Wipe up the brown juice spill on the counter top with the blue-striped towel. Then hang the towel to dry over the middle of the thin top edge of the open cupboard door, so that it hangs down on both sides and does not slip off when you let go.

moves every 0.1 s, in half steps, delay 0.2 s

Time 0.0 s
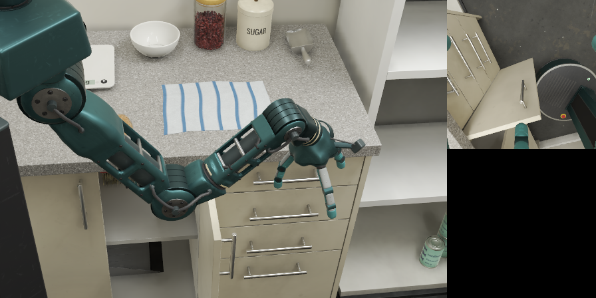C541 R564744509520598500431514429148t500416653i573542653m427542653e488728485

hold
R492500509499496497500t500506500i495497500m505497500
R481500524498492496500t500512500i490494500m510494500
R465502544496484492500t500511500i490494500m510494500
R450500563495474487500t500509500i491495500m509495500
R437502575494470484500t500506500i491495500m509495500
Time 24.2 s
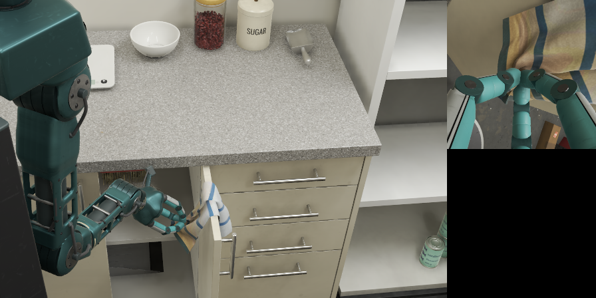C541 R489810542570569521558464427000t500492652i503502652m492505652e434742459

hold
hold
hold
hold
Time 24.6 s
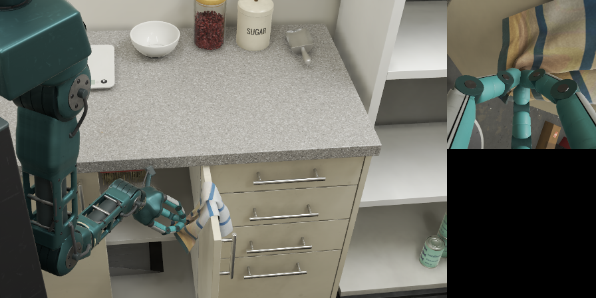C541 R489810541570569521558464427000t500492652i503502652m492505652e434742459

hold
hold
hold
R500502500t500528480i468481467m534480468
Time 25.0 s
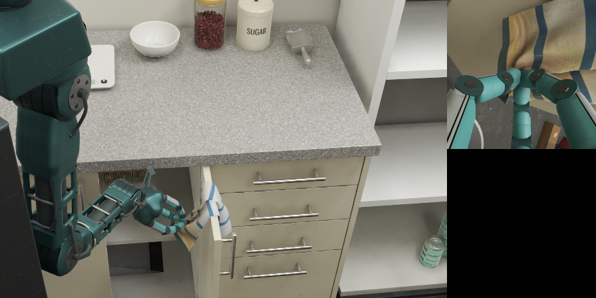C541 R489810542570569521558464427000t500492652i503502652m492505652e434742459

Rt500510491i487492485m516491485
R496502499t500485499i515508498m490506498
R489498498t500493501i511506501m494503501
R465490491498502499500t500493503i512507504m494504503
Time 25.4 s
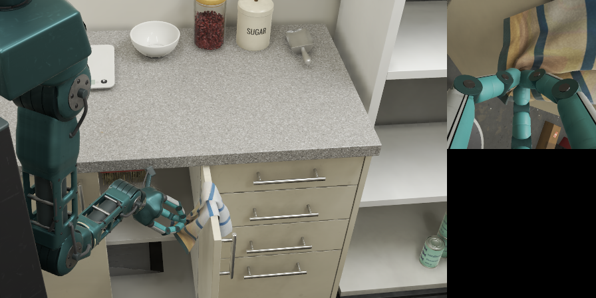C541 R489811541570569521558464427000t500491651i503502651m492505651e434742460

R442480485500504500500t500495502i509505503m493504503
R435470482501506498500t500490500i511506501m490506500
R444466486501508498500t500485500i514508500m487508500
R458468491500508500500t500483500i516509500m484509500
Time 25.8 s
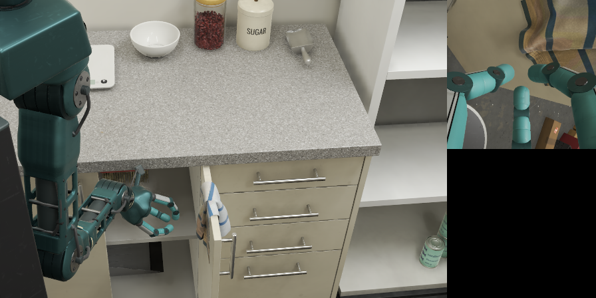C541 R480808539570568520556464426021t500481653i516509653m484509653e435741455

R471476493499506502500t500484500i515509500m485509500
R483486496499504502500
R494494498
hold
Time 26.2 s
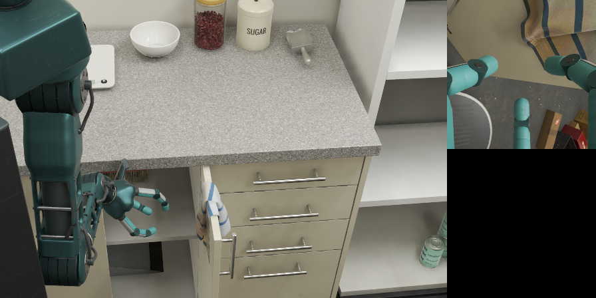C541 R472802537571568516553463423060t500461653i533519653m467519653e440740450

hold
hold
hold
hold
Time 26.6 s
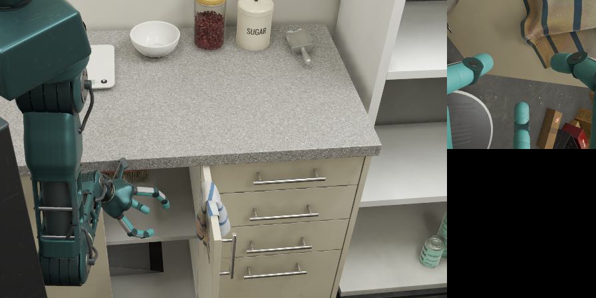C541 R472802537571568516553463423068t500458653i537521653m463521653e441740450

hold
hold
hold
hold
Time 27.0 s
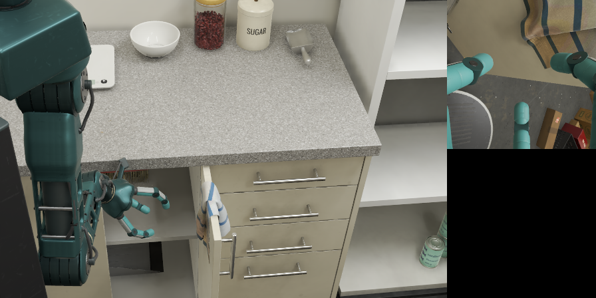C541 R472802537571568516553463423068t500458653i537521653m463521653e441740450

hold
hold
hold
hold
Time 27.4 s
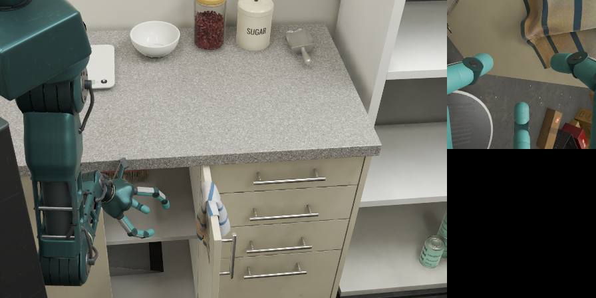C541 R472802537571568516553463423068t500458653i537521653m463521653e441740450

hold
hold
hold
hold
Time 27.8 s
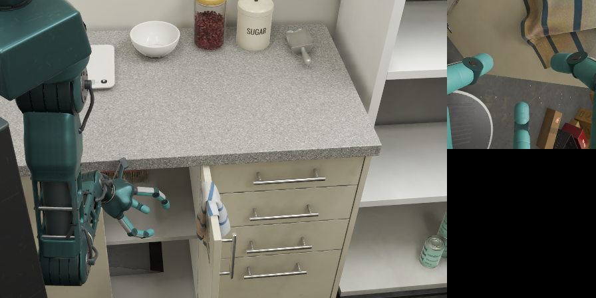C541 R472802537571568516553463423068t500458653i537521653m463521653e441740450

done
